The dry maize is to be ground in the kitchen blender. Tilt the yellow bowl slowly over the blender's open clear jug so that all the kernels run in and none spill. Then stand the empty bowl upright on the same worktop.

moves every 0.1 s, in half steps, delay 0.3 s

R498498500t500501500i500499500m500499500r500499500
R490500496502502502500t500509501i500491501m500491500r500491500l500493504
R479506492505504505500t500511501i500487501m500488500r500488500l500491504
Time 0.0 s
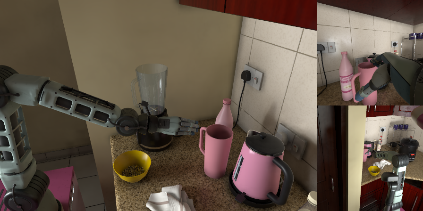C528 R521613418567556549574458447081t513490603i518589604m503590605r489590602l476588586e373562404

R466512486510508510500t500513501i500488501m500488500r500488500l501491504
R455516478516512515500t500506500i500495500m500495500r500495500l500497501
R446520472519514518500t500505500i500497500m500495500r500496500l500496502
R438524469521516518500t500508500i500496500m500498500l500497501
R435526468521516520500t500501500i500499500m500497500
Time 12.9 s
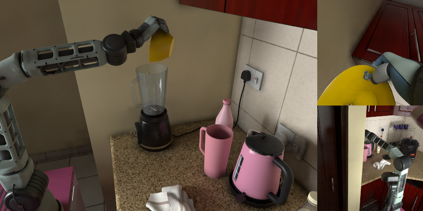C528 R502533464571529564536407503000t514533604i518543606m503541605r490538601l476539592e362561405

R484498501498500487500t500531482m501498499
R481498503498500487500
R481498503500500488500
R483498503500500486500i497481491m501496499r501496498
R484498501498500486500
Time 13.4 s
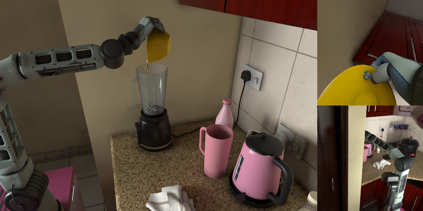C528 R499533465574522564525403504000t514533604i518543606m503542605r490538601l476539592e359561405

R482498501498500487500
R482498501500500488500i497482491m500495497r501497498
R483500503500500488500
R483500503498500487500
R483500503498500486500i497481491m501496498r500498499
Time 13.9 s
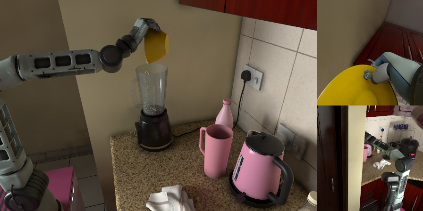C528 R494532465576513564513401505000t514533604i519543606m504542606r490538602l476539592e357561405

R484500501498500486500
R484502501498500487500
R483502503498500487500t499530483i497480490m500494497r500497498
R483502503500500488500
R482502501500500486500
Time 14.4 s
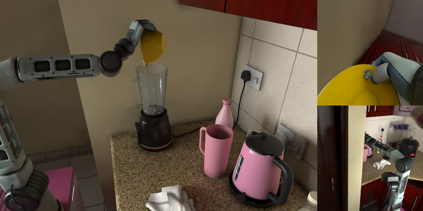C528 R491533466577504563501400506000t514534604i518544606m504542605r490539602l476539592e356561405

R482502501498500486500m501496498r501497498
R483502503498500486500
R481504503498498486500
R481504503498498486500m500494497r500498499
R484502501498500486500
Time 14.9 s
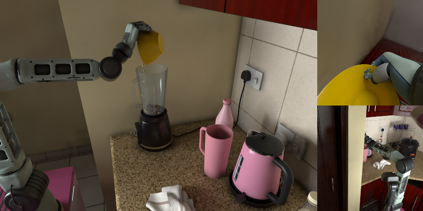C528 R486534466577495563488401507000t514534604i518544606m503542605r490539601l476539592e355561405

R489502502
Rt498530483m501496498r501497499
hold
R498496500500500498500
hold
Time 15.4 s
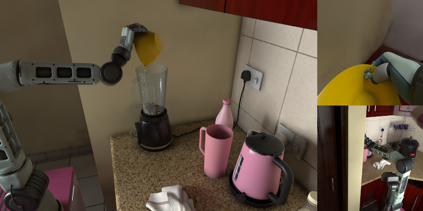C528 R483535467576488564478403507000t514534604i518544606m502541605r490539601l476539592e355561405

Rm501494497
hold
hold
hold
Ri497479490m500493496r500498499
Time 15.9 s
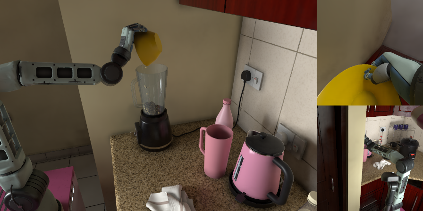C528 R483535467576487564478403507000t514534604i518544606m504542605r490539602l476539592e355561405

hold
hold
hold
hold
hold
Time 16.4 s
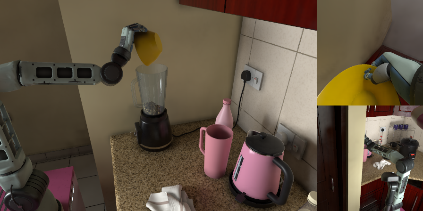C528 R483535467576487564478403507000t514533604i518543606m504542605r490539602l476539592e355561405

hold
R508496491499498506500
R520492481500498514500
R532488471500498522500
R541486465501498529500
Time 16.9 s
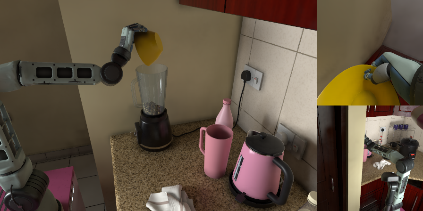C528 R483535467576488564478403507000t514533604i518543606m504542605r490539602l476539592e356561405

R548486456500498533500
R553486453502496537500
R551490450504498537500
R546496445504500535500
R545504443504500537500
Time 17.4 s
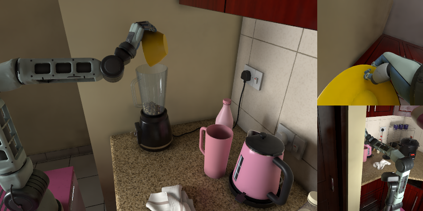C528 R495533457575507566503400507000t514533604i518543606m504542605r490539602l476539592e359561404

R543510441506500538500
R539514438508502536500t498530484m500494497r501497498
R537520438508504536500
R536524435508504536500
R534528435508504536500t498530483i497481490r500498499
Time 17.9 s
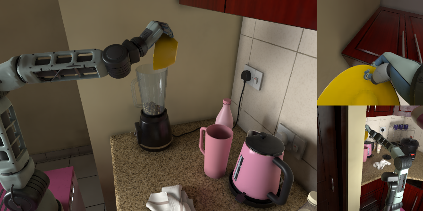C528 R508535442568529567537407503000t514533604i518543606m504542605r490539602l476539592e366562403

R532534435508506536500
R525538437510506534500
R514546442510508534500i497482491r501495498
R505558446512508535500
R492570452513510533500
